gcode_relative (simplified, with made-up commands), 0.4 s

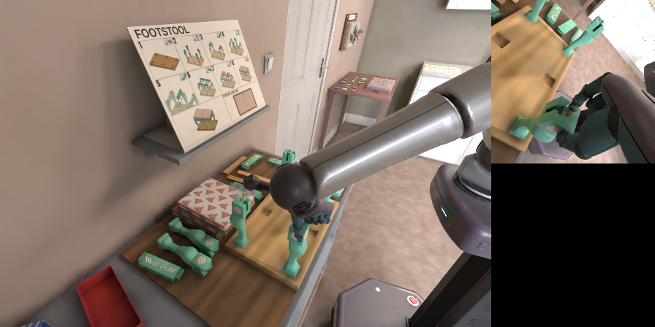R 472 249 204, -11 2 -99, -20 -98 0, 19, tips 17 23 124, 17 69 126, 7 45 63, -10 43 56, -22 42 51. Base. Camera 467 678 659, 29 -78 -55, -93 -36 1

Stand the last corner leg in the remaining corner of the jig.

G91 G1 X-0.3 Y0.1 Z-5.8 A0.0 B0.0 C0.0 S4.9
M100 (thumb) -3.7 -25.6 11.1
M100 (index) -2.7 23.7 11.6
